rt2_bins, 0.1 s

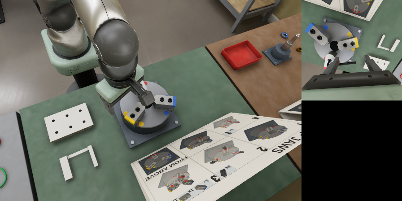R 473 72 151, 0 0 -100, 36 -93 0, 80. Base. Camera 692 3 618, -36 27 -89, 45 89 9

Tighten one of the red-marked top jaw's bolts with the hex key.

0 113 131 128 128 128 130 69 128 128 128
